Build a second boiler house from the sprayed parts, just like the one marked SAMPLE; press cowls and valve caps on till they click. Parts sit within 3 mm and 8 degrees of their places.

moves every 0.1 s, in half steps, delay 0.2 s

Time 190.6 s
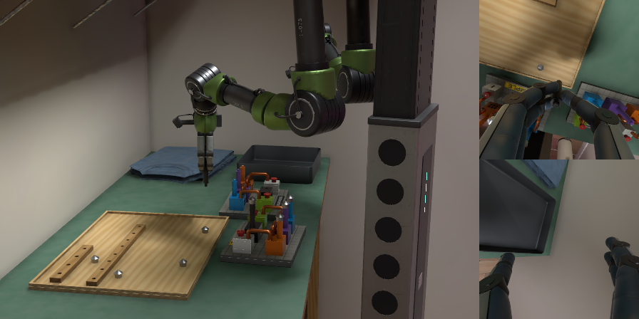C515 R549597838479567571482426564126t500425646i512574647m488574647e579572730 L479622713499600495499505600002t500511645i512491647m488492646e539573637

L636504647501516498500
L633518644502516500500
L620542631500514500500
L602566610500512500500
L573574578501510498500
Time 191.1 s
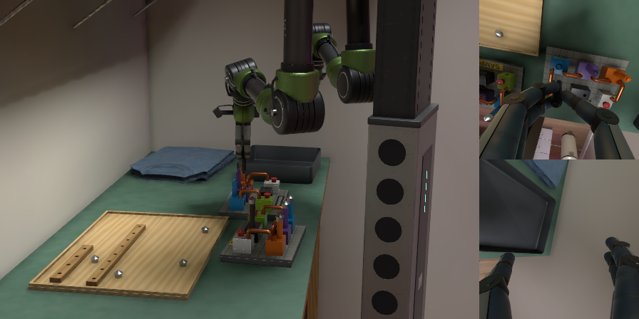C515 R549597838479567571482426564126t500425646i512574647m488574647e579572730 L502621739499600495509505599002t500511645i512491647m488492646e530574646

L547572546
L524550521
hold
hold
hold
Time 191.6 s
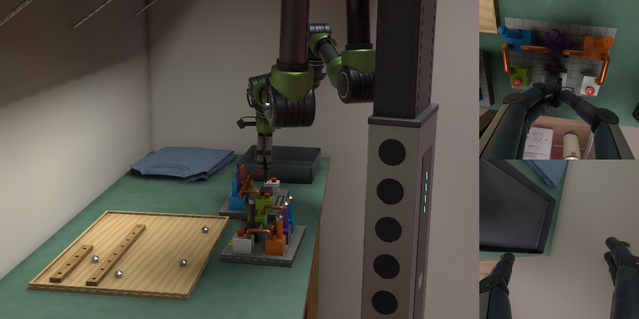C515 R549597839479567571482426564126t500425646i512574647m488574647e579572730 L518634757499600494516506599002t500511645i512491647m488492646e528573657

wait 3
L500500498
hold
hold
L499502496
L499504496
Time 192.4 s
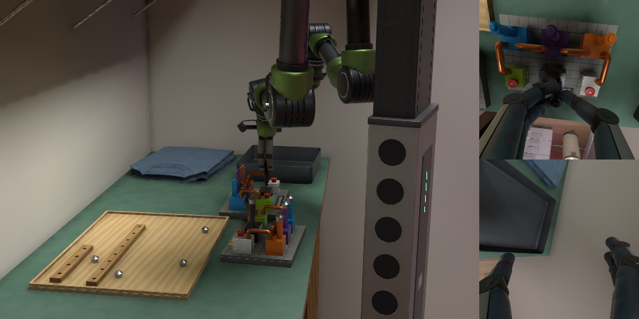C515 R549597838479567571482426564126t500425646i512574647m488574647e579572730 L518636757500600495516505599002t500511645i512491647m488492646e528573657

L499508496
L501510498
L501512498
L501514498
L501516498
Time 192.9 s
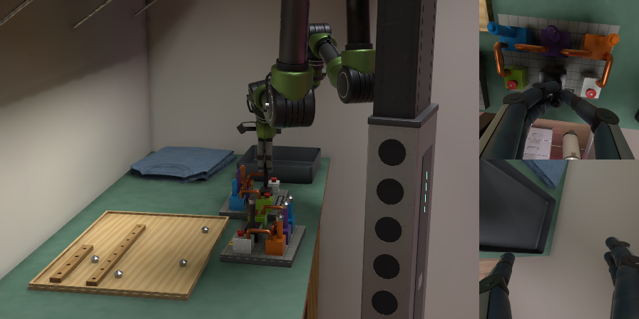C515 R549597838479567571482426564126t500425646i512574647m488574647e579572730 L518637757500600495516505599002t500511645i512491647m488492646e528573657

L501516498
L501512498
hold
hold
hold
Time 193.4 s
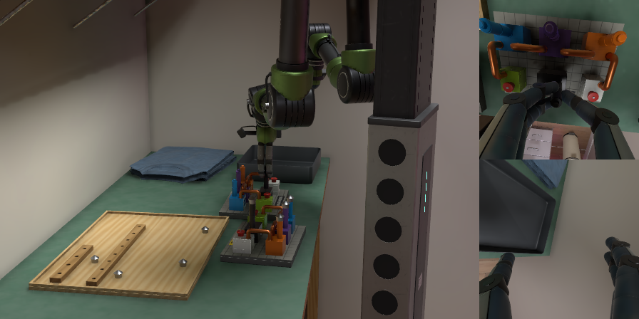C515 R549597838479567571482426564126t500425646i512574647m488574647e579572730 L518640757500600495516505599002t500511645i512491647m488492646e528573658

Lt500496499i500504499m500503499
Lt500501500i500501500m500501500
Lt500502500i500498500m500498500
Lt500503500i500497500m500497500
Lt500503500i500496500m500496500
Lt500506500i500492500m500492500
Li500492500m500492500
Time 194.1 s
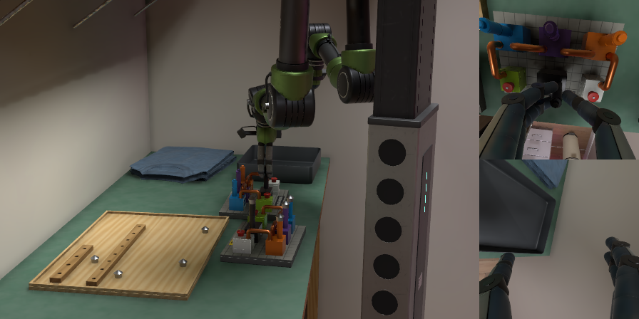C515 R549597838479567571482426564126t500425646i512574647m488574647e579572730 L518640757500600495516505599007t500513645i512489647m488490646e528573658

Li500495500m500495500
hold
hold
L500490498
L500474498
L499448496
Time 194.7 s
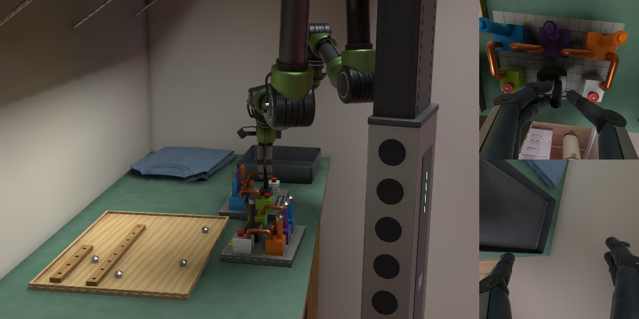C515 R549597838479567571482426564126t500425646i512574647m488574647e579572730 L518640757500600495516505599020t500519645i512482647m488482646e528573658

L498422492
L482410471500508500500
L459416434500518500500
L435444397500528500500t500504500i500496500m500496500
L418484372502534500500
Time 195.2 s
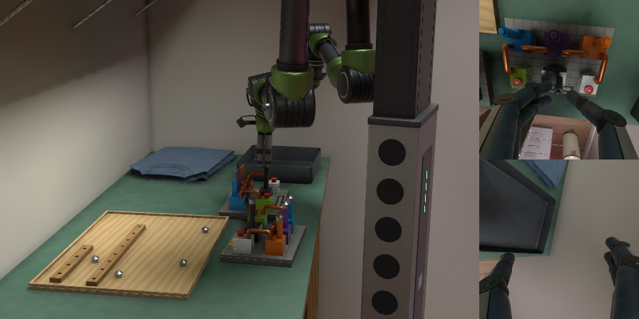C515 R549597839479567571482426564126t500425646i512574647m488574647e579572730 L517630757499600495516505599020t500519645i512482647m488482646e528573656

L413522359502538500500
L410548356504540499500
L410560358504540499500
L410564358504538499500
L411564360502538500500
